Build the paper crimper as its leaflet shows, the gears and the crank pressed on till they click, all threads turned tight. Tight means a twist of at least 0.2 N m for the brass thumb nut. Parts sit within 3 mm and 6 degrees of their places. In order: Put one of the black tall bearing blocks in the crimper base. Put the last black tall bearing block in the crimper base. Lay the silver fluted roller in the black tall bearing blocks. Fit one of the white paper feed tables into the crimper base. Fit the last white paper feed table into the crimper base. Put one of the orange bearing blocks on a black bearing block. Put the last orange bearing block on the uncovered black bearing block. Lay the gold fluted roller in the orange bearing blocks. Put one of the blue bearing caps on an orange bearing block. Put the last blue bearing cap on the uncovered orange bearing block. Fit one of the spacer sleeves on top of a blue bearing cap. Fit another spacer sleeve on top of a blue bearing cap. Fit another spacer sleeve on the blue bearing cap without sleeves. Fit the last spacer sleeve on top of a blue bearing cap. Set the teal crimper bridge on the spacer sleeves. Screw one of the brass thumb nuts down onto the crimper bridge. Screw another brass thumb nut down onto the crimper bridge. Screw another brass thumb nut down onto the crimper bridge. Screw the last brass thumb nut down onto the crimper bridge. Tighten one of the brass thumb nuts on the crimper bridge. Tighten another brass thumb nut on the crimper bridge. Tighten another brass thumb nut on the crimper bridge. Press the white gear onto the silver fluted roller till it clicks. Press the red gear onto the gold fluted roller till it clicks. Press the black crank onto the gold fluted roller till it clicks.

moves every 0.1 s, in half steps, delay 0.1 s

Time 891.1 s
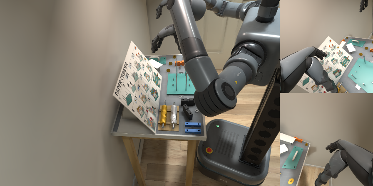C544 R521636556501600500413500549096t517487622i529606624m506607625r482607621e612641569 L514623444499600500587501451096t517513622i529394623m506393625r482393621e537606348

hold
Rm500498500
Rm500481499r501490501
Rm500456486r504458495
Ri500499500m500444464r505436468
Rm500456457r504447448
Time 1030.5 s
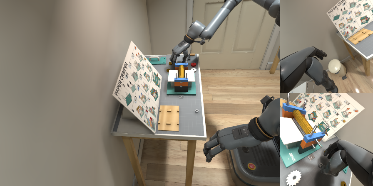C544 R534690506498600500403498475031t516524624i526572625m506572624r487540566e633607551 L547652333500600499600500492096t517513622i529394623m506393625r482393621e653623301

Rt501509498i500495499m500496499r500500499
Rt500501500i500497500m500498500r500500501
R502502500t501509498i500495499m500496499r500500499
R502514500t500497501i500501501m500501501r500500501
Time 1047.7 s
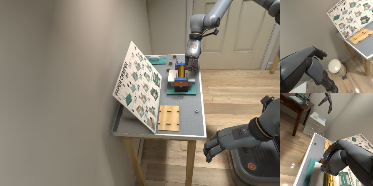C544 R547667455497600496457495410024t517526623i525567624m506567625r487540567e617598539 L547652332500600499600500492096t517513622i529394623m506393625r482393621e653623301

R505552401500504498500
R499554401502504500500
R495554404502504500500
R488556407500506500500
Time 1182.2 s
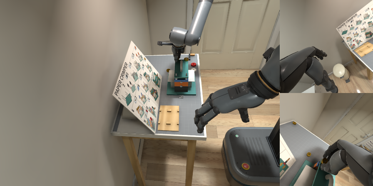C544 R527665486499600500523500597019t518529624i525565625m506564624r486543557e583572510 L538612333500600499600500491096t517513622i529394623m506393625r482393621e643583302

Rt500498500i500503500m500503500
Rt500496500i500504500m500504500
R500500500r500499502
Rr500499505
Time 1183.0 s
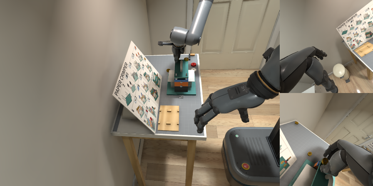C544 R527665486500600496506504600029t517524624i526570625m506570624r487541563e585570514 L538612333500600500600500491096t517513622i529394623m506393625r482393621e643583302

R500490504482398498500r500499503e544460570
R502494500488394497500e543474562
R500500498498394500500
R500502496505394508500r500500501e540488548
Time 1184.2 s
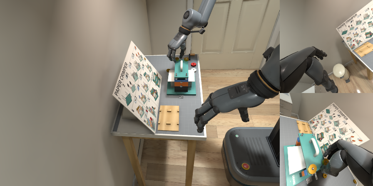C544 R528665486500600500418500442030t517524624i526570625m506570624r487540567e605561538 L538612334500600499600500491096t517513622i529394623m506393625r482393621e643583302

R496492502492394505500e467528478
R503498508490394503500e473566495
R499496508482394502500e469596491
R497496510482396498500e456608469
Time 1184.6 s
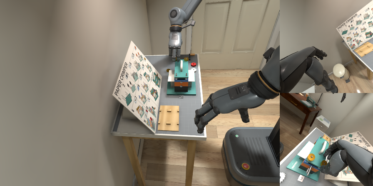C544 R528664486498600494484494401030t517523624i526570625m506570624r487540567e598564532 L538611333500600499600500491096t517513622i529394623m506393625r482393621e643583302

R497500508490396497500e440592430
R496502500496398498500e434576399
R497500494500408498500
R498498496502418498500
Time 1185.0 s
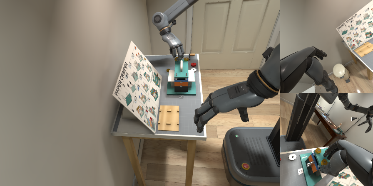C544 R528664487507599488556486418030t517523624i526570625m506570624r487540567e587583520 L538612334500600499600500491096t517513622i529394623m506393625r482393621e643583302

R500500496505416506500
R501508494510406515500e484508433
R502510496510420517500e490476469
R500504496505458509500
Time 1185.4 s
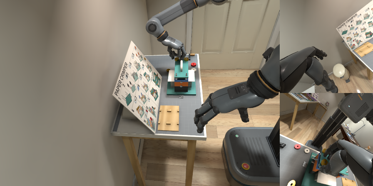C544 R528665487504600498596495473030t517523624i526570625m506570624r487540567e580590501 L538612333500600499600500491096t517513622i529394623m506393625r482393621e643583302

hold
hold
hold
hold
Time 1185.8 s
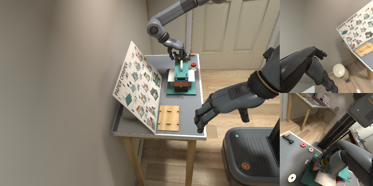C544 R527665487503600499597497478030t517523624i526570625m506570624r487540567e580589500 L538612334500600499600500491096t517513622i529394623m506393625r482393621e643583302

Rt500503500i500497500m500498501
Rt500506500i499495500m500496501
Ri499495500m500496500
Rt500505500i499494500m500494500
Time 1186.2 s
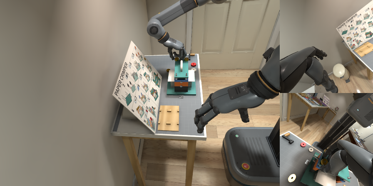C544 R527665486503600499597497478024t517526624i525566625m506568625r487540567e580589500 L538612333500600499600500491096t517513622i529394623m506393625r482393621e643583302

Rt500499500i499494500m500494500
Ri499494500m500495500
Ri500499500m500494500
Rm500494499
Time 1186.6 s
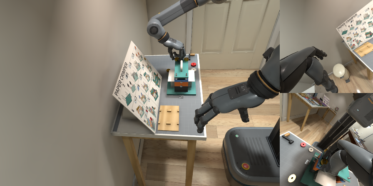C544 R528665486503600499597497478019t516526624i525562626m506562625r487540567e580589500 L538612333500600499600500491096t517513622i529394623m506393625r482393621e643583302

Rt501505499i500496499m500499499
Rt501510498i499493498m500498498r500500498
Rt501514497i499491497m500496497r500500497
Rt501512497m500494497
R500500500500508500500t501509498i499492498m500495498r500500497
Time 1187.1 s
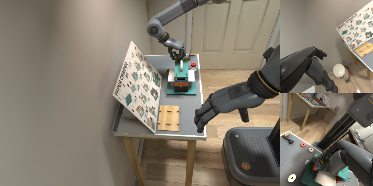C544 R528665486503600499597497478017t516528624i525561625m506561624r487540565e580589500 L538612334500600499600500491096t517513622i529394623m506393625r482393621e643583302

R498502502497544492500r500500497
R498504504492582487500
R500506504493598489500t501510497r500500497
R500506504498598496500t502512497i499491497m500494498
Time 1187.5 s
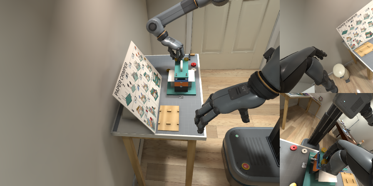C544 R527666487508599493575490434016t516528623i525561625m506561625r487540561e583592509 L538612333500600500600500491096t517513622i529394623m506393625r482393621e643583302

R502504502498600500500t502513497i499490497r500500497
R504502500498604500500m500493497r500501497
R504502500504606502500
R502502498514606500500
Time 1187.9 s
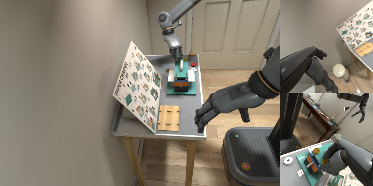C544 R527666487501600491509491401016t516528623i525561625m506561625r487541558e596582533 L538612334500600499600500491096t517513622i529394623m506393625r482393621e643583302

R502502496516606498500t503513497r500501499
R502502498512606497500
R502502498506606497500
R502504498500604500500
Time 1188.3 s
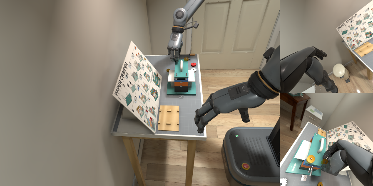C544 R527666486500600500444500417016t516528624i525560625m506561624r487542557e604572540 L538612333500600499600500491096t517513622i529394623m506393625r482393621e643583302

R504502500498580502500
R504502500500550500500
R504502500502532500500
R502500498500528500500
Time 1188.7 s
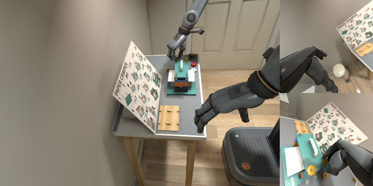C544 R527665486499600500409499458016t516527624i525560625m506560624r487542557e601556533 L538612333500600499600500491096t517513622i529394623m506393625r482393621e643583302

R502500498500528500500e494486487
R504502500502528500500
R504502500502528498500e495494492
R502502498500542500500e493498493
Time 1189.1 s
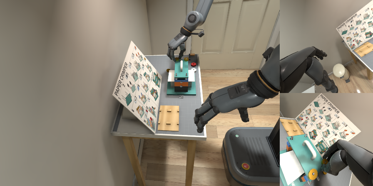C544 R527665486499600499403499476016t516527624i525560625m506560624r487542557e600554531 L538611334500600499600500491096t517513622i529394623m506393625r482393621e643583302

R502502498500572500500e487512491
R502502498500596498500e481532494
R502502500499604490500t504515496i499493497m500496498r500501500e473548489
R502502500497606488500
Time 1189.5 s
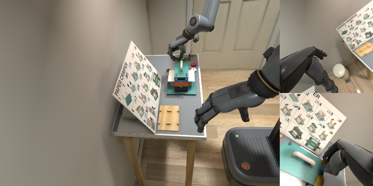C544 R526666486501600497409502541016t516527624i525560625m506560624r486542557e597559529 L538611334500600499600500491096t517513622i529394623m506393625r482393621e643583302

R502502498497606490500
R502502498500604496500
R504502498502604500500e457526440
R502500496506606499500
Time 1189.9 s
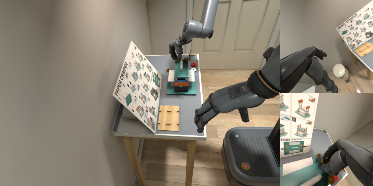C544 R527666487501600494464506593016t517527624i525560625m506560624r486543557e588565519 L538611334500600499600500491096t517513622i529394623m506393625r482393621e643583302

R502502496510606499500
R501500494510586499500
R501500494506544499500e484516466
R500502496502512500500
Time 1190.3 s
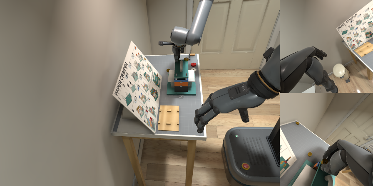C544 R527666487499600500521501598016t517528623i525561625m506561624r486543557e583571510 L538612333500600499600500491096t517513622i529394623m506393625r482393621e643583302

hold
hold
Rt501507498i500494498m500497499
Rt500501500i500499500m500499500
Rt500499500i500501500m500501500
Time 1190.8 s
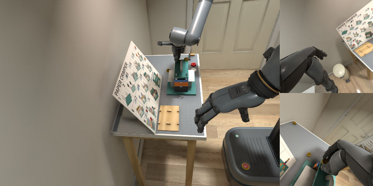C544 R527666487499600500523500597018t517527623i525562625m506562624r486543557e583571509 L538612334500600499600500491096t517513622i529394623m506393625r482393621e643583302

Rt500498500i500502500m500502500
Rt500498500i500502500m500502500
Rt500497500i500502500m500503500
Rt500496500i501507500m500507500r500499503
Rt500498500i501508499m500507500r500498506
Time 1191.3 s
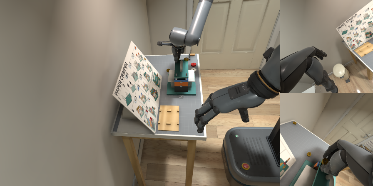C544 R527666486499600500522500597023t517525623i525565625m506565624r486543557e582571508 L538612333500600499600500491096t517513622i529394623m506393625r482393621e643583302

Ri501505499m500505500r500497507
Ri500501500m500501500r500498506
R500496502494482499500r500499504
R498490504486440500500r500500503
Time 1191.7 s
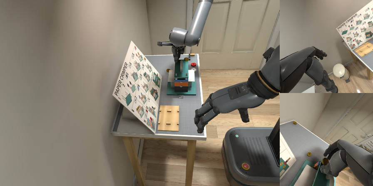C544 R527666486499600499521501598031t517523623i526571625m506571624r487540564e583570510 L538612333500600499600500491096t517513622i529394623m506393625r482393621e643583302

R498488504480408500500i500499500e540458572
R502490502482396498500e544462570
R502494502490394497500e543474562
R500500498500394500500
